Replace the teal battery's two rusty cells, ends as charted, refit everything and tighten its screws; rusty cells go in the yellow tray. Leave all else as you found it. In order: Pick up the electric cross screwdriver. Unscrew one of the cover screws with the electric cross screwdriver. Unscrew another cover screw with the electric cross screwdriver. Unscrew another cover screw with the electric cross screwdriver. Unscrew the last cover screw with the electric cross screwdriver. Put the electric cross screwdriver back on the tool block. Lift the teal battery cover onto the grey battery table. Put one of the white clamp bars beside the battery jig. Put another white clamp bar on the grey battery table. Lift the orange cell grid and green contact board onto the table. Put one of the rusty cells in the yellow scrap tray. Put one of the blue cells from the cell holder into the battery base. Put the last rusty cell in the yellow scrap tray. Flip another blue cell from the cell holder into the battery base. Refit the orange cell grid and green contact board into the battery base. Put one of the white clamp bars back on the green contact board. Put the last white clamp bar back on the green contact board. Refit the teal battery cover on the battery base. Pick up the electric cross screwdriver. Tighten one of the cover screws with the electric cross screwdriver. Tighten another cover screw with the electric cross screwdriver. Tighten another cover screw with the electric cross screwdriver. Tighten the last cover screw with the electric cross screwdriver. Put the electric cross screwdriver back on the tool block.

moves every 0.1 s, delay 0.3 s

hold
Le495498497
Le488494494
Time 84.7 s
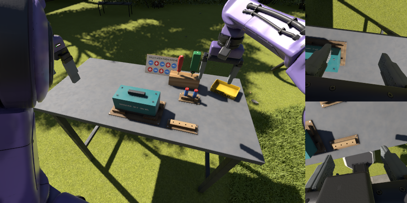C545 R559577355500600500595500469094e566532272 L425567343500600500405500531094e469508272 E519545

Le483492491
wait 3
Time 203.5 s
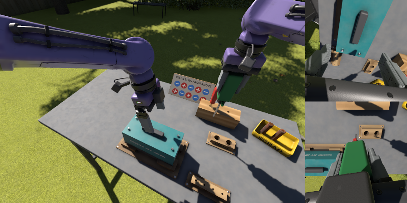C545 R561574336500600500597500474046e605525264 L504590318529595490535500594094e431511271 E503545

R436482459500489500500e474481494 L512473493492488462500
R446485466500491500500 L511473495493488462500
R458488474500493500500 L510474496494488464500
R475492484 L508477497496490470500
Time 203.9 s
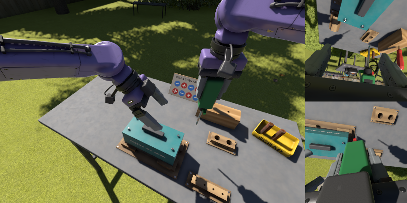C545 R539568322500600500599500488046e598518261 L509581316567573486520500598094e410519272 E503545

L506483497498492477500
R498498498499499501500 L504489498499495486500
hold
hold
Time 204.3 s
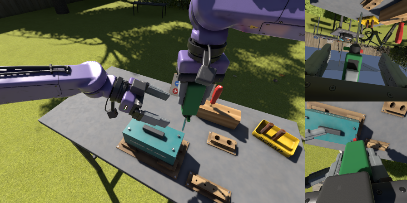C545 R526564313501600501600499495046e591513260 L512573314592539493507500600094e394533274 E503545

hold
hold
L512504500
L526509501
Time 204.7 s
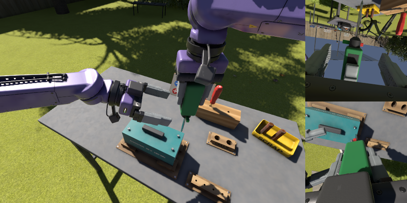C545 R526564313500600500600500496046e590513260 L513571314595531496504500600094e389539274 E503545

L540514501
L544515502
L535512505
L521507509
L508502513
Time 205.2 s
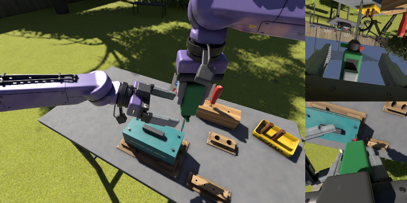C545 R526564313500600500600500496046e591513260 L519573314595531496504500600094e394539279 E503545

L502500514
L501500510
R500499499500500500500 L499499505
L487496499
